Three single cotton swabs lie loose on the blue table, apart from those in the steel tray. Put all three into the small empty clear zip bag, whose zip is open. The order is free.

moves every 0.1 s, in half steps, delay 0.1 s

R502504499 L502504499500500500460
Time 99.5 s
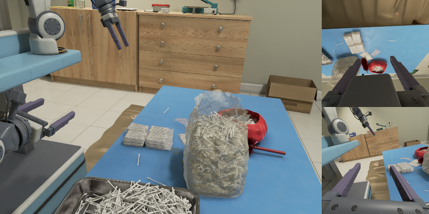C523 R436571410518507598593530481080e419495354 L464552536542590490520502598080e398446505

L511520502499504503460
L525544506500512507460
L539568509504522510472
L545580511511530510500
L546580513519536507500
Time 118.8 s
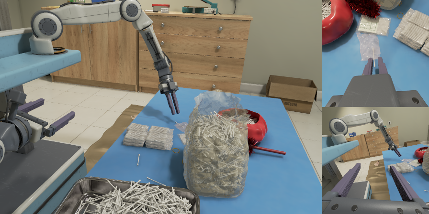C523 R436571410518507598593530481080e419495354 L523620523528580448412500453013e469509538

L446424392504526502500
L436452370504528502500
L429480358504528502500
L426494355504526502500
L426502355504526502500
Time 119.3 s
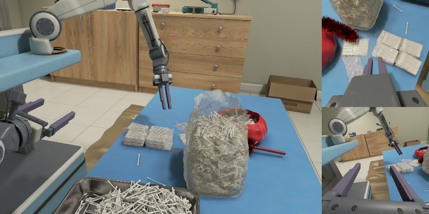C523 R436571410518507598593530481080e419495354 L510609496517583446404501471013e468492522

L426504355504526502500
L428510356504526502500
L429518358503528501500
L433540369503526501500
L440558384501522502500
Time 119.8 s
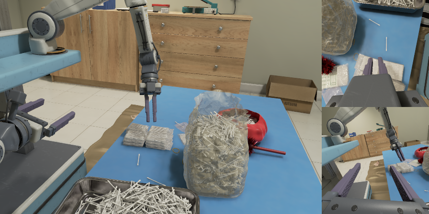C523 R436571410518507598593530481080e419495354 L495611465506584446400501490013e469489500

L454566413501516502500
L470560438501512502500
L486540466
hold
L501508497
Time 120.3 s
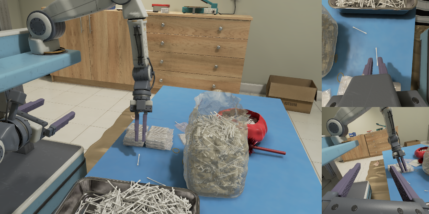C523 R436571410518507598593530480080e419495354 L488621453501585447400500499013e472497489

hold
hold
L501526497500502500500
L500548496
L497564492
L498564494
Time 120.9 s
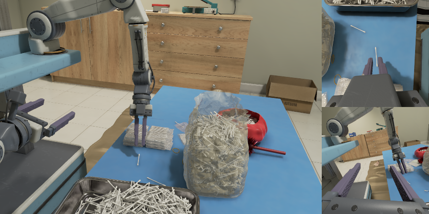C523 R436571410518507598593530480080e419495354 L487627452500585447400500500013e474503488

L500554496
L501542497
L502530499
L502526499
hold
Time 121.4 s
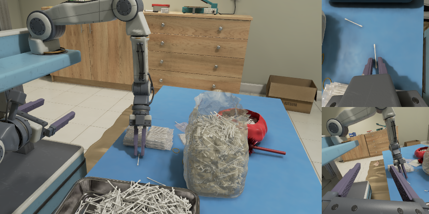C523 R436571410518507598593530480080e419495354 L487636451500585447400500500013e476510487

hold
hold
L502508499500500500497
hold
L503508501500500500497
hold
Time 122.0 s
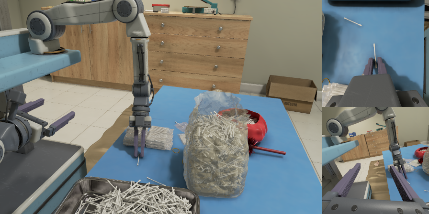C523 R436571410518507598593530480080e419495354 L487636451500585447400500500008e476511487

L504508500500500500497
hold
hold
hold
L503484501
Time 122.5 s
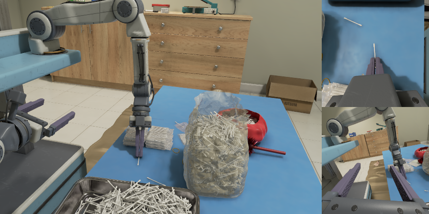C523 R436571410518507598593530480080e419495354 L487636451500584446400500500001e476511488

L505456504502498499500
L508418516502494499500
L514394534500488500500
L525390562501482502500
L535400589501480502500
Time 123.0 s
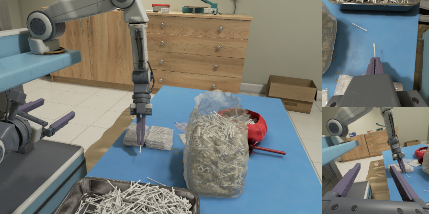C523 R436571410518507598593530481080e419495354 L489619456504585447400501494002e472495492

L545428619501478502500
L549458637498476501500
L554482648498478501500
L556496652500478500500
L557502653501480502500
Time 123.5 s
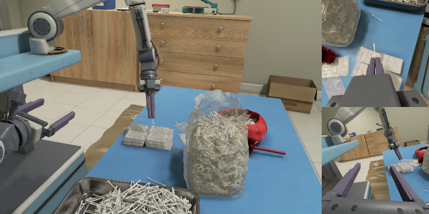C523 R436571410518507598593530480080e419495354 L500609485512584448403500477002e468487514

L556504654501480502500
L556506654500480500500
L556510654502478499500
L556524652502476499500
L555542645503476501500
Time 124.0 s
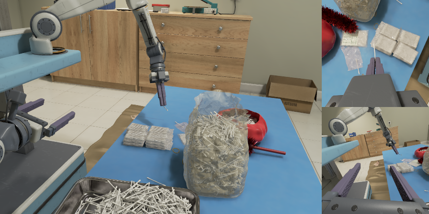C523 R436571410518507598593530480080e419495354 L511610518520585451407500462002e465494534

L546572625501478502500
L537594600500480500500
L525596569500484500500
L517580546502488499500
L511550524502492499500
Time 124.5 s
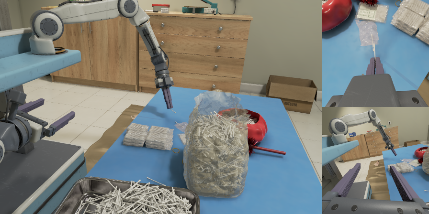C523 R436571410518507598593530480080e419495354 L518626538526585453413499450002e466514546

L506526510
hold
hold
hold
L509518487504500502500
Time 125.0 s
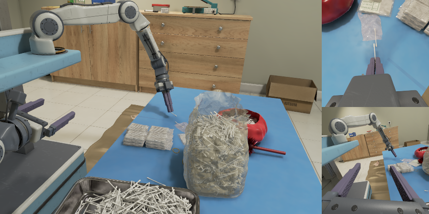C523 R436571410518507598593530481080e419495354 L519629540527585454414500448002e466516546

L515530479508500505500
L517538478508500505500
L512534485507500503500
L507530493
L504526495
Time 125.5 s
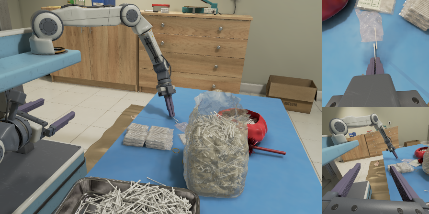C523 R436571410518507598593530480080e419495354 L521635536525587458414500448002e469520543

L502518499
L502512499
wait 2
L503506498
L506506494
L507504493
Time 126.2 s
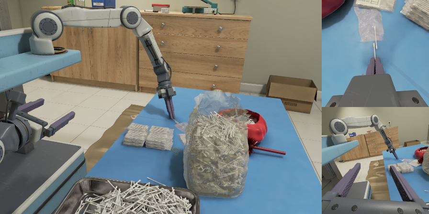C523 R436571410518507598593530480080e419495354 L522636536525587458414500448002e469521542

L508504490
L508504490
L507504488
L508504490
L507504488
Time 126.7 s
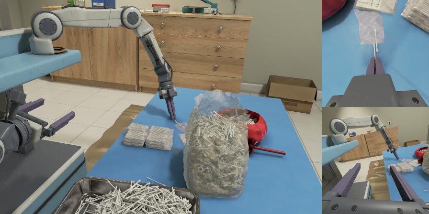C523 R436571410518507598593530480080e419495354 L523636534525587458414500448002e470522541

L508504490
L508504490
hold
hold
hold
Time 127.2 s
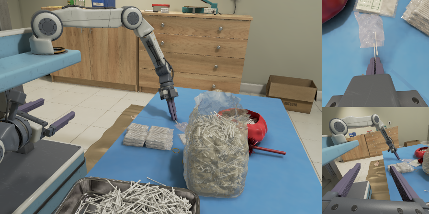C523 R436571410518507598593530481080e419495354 L524636532525587458414500448002e471522540

L504502495496500498500
L508502490493500497500
L510500486
L512502485
L513502483
L513504483
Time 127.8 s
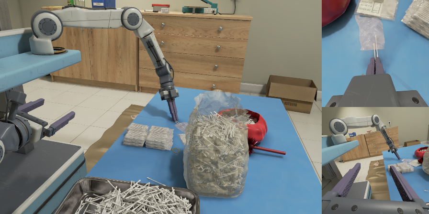C523 R436571410518507598593530480080e419495354 L525636530526586456414500448002e471523539

L513504483
L513504483
L511504481
L511504481
L509506485
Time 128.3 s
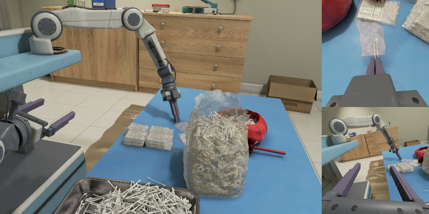C523 R436571410518507598593530481080e419495354 L528635526526586456414500448002e472522536

hold
hold
L502506499
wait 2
L502506499499500498512
hold
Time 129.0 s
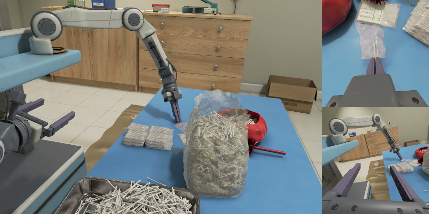C523 R436571410518507598593530480080e419495354 L528635525526586456414500448002e473523536

hold
hold
hold
hold
L498494504
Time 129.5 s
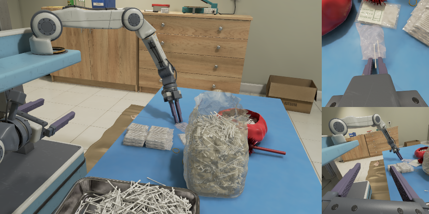C523 R436571410518507598593530480080e419495354 L529635525527585456414500448013e473523536

L493472512
L489440509500498500500
L490412495500494500500
L486398464497490499500
L483394428497486499500
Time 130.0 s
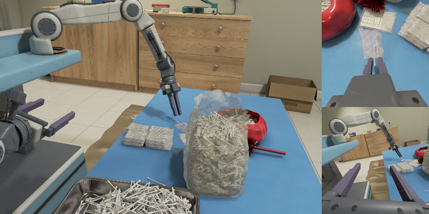C523 R436571410518507598593530481080e419495354 L526622524529585456416501446014e470509535

L476412395496484498500
L470440367496482498500
L465470352496482498500
L461490345496482498500
L461500345496484498500
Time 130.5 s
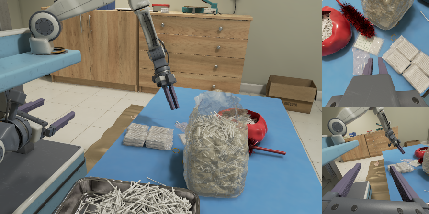C523 R436571410518507598593530481080e419495354 L520609496536583458424501435014e468490517

L461504345496484498500
L461504345496484498500
L462502344496482498500
L462502344496482498500
L462504344498482497500
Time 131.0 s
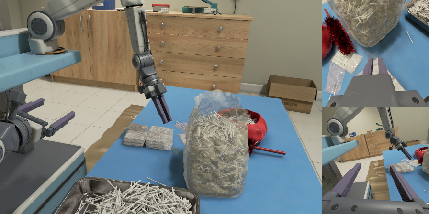C523 R436571410518507598593530481080e419495354 L512609463543582461432500427014e467487491

L462508344498482497500
L461516345496482498500
L464534354496482498500
L468562368496482498500
L474578396496486498500
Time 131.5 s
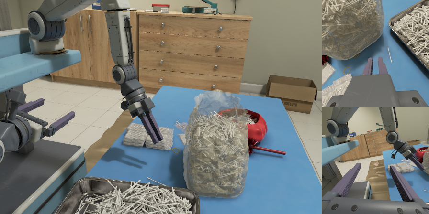C523 R436571410518507598593530480080e419495354 L504613431549580466442500418014e459492462

L482576426496488498500
L489556457
L496532479
hold
L502506499
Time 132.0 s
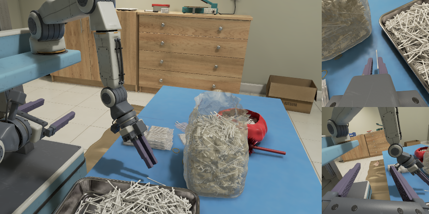C523 R436571410518507598593530480080e419495354 L501623420552579467447500415014e456503452

hold
hold
L501532497
L500556496
L497566495
L498554497500502500500
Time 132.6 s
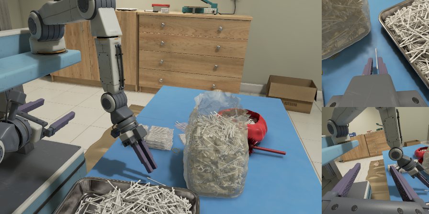C523 R436571410518507598593530480080e419495354 L501630420552579467447500415014e457509451

L498542497
L499534498
L500524500
hold
hold
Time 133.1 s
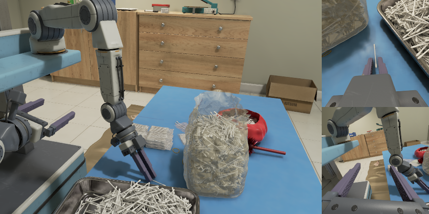C523 R436571410518507598593530481080e419495354 L500636420552579466446500416013e458515450

hold
L502508499500500500497
hold
L502508499501500502497
hold
L502508499501500502497
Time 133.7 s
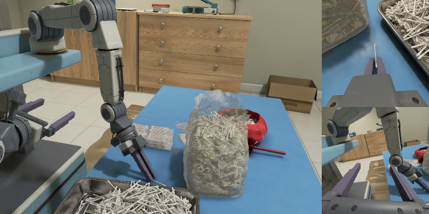C523 R436571410518507598593530481080e419495354 L501636420552579467446500416008e458515450

hold
L502508499500500500500
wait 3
L501484502
L500454504500502500500
L504414517500506500500
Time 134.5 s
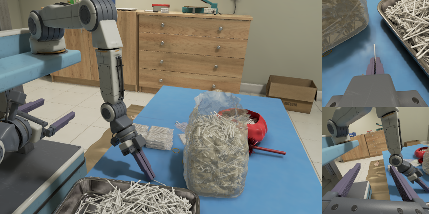C523 R436571410518507598593530481080e419495354 L500633420552579467446500416002e458512450

L503390534500508500500
L504384566500512500500
L504396595500514500500
L505430627501516502500
L508462647501516502500
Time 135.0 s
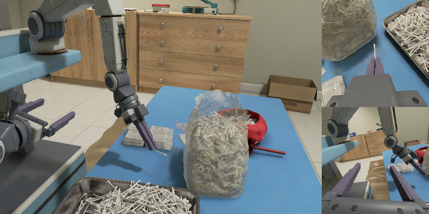C523 R436571410518507598593530481080e419495354 L501610435549579462439500421002e459489466

L513488658501516502500
L518498662498514501500
L524504660498514501500
L529504662500514500500
L534506661500516500500
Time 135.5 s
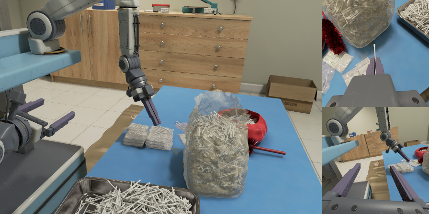C523 R436571410518507598593530480080e419495354 L505608469544579457430500428002e468487498

L535504660500514500500
L537506662500514500500
L538504661502514499500
L538506661503516501500
L537508659503516501500
